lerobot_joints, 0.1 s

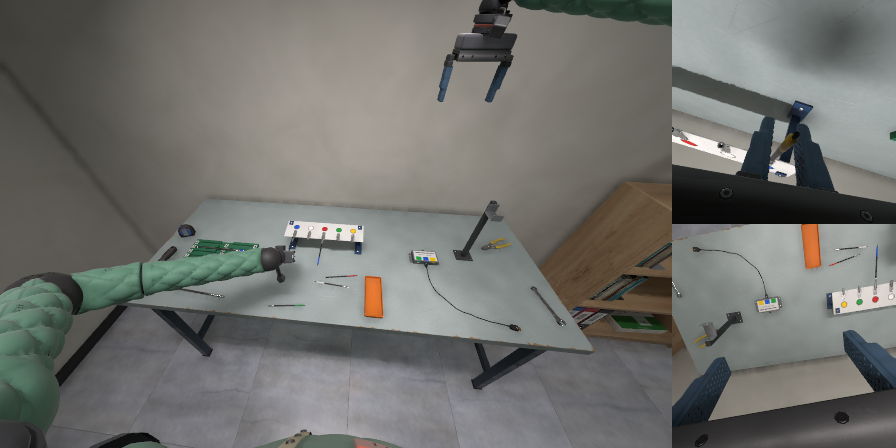R joints 124 47 -108 92 -67 97 -136, 800 -296 742, 0 0 -100, 0 100 0, 110. L joints 52 51 -86 104 13 -47 82, 792 244 106, 70 -12 -71, 6 99 -11, 20. Torso joints 914. Camera 149 4 880, 74 3 -67, 4 -100 0
{"right_j1.pos": 124.4, "right_j2.pos": 46.6, "right_j3.pos": -107.6, "right_j4.pos": 92.4, "right_j5.pos": -67.0, "right_j6.pos": 97.0, "right_j7.pos": -136.4, "right_grip.pos": 100, "left_j1.pos": 51.8, "left_j2.pos": 51.5, "left_j3.pos": -86.4, "left_j4.pos": 104.2, "left_j5.pos": 13.2, "left_j6.pos": -47.0, "left_j7.pos": 81.9, "left_grip.pos": 19, "t1.pos": 914.3}

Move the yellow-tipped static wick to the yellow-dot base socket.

{"right_j1.pos": 124.4, "right_j2.pos": 46.6, "right_j3.pos": -107.5, "right_j4.pos": 92.3, "right_j5.pos": -66.9, "right_j6.pos": 97.1, "right_j7.pos": -136.4, "right_grip.pos": 100, "left_j1.pos": 61.0, "left_j2.pos": 47.5, "left_j3.pos": -93.6, "left_j4.pos": 102.0, "left_j5.pos": 32.6, "left_j6.pos": -61.8, "left_j7.pos": 68.2, "left_grip.pos": 19, "t1.pos": 914.0}
